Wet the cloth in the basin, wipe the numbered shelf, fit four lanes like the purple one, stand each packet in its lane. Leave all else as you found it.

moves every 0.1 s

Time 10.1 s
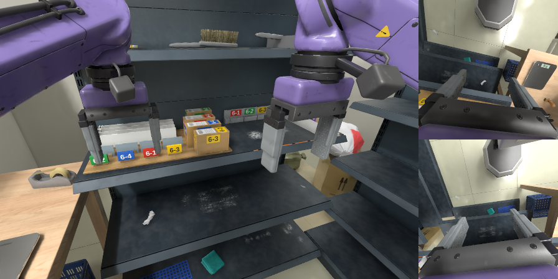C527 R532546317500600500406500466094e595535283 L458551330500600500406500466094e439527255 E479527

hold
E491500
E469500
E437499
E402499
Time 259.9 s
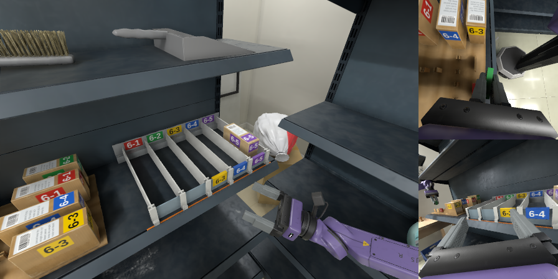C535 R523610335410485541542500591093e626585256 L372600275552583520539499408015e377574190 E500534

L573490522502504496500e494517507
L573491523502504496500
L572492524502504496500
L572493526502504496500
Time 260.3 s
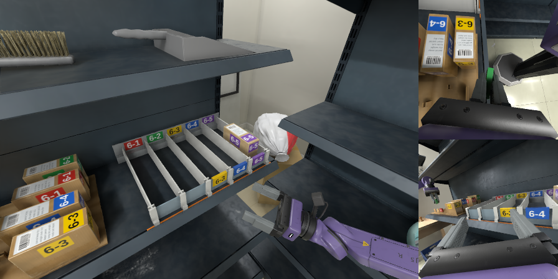C535 R523610335410485541542500591093e626585256 L395597283555581519534499406015e374579192 E500534

L571495528502503497500e481510530
L570496530502502497500
L569497532502502497500
L568498534
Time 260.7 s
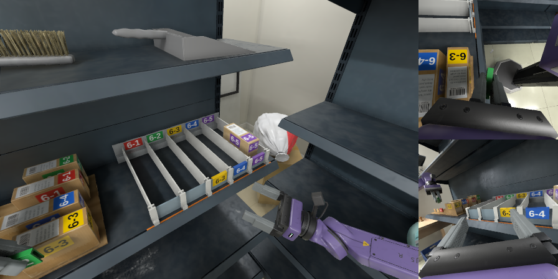C535 R523610335410485541542500591093e626585256 L416596292558580519532500405015e368582203 E500534

L567499537
L566501540501499498500
L565502542
L563504544501497499500
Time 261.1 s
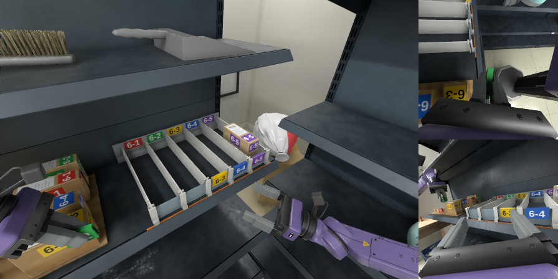C535 R523610335410485541542500591093e626585256 L437596304558579519532500405015e362581223 E500534

L561505546500496500500
L560506547500495501500
L558508549499494502500
L557509551499493503500e524495585
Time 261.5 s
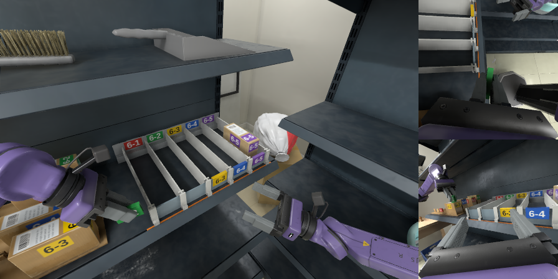C535 R524610335410485541542500591093e626585256 L455598318556580521536499407015e363578249 E500534

L555511552499492503500
L554512552499491504500
L553514552499490504500
L551514550498490505500
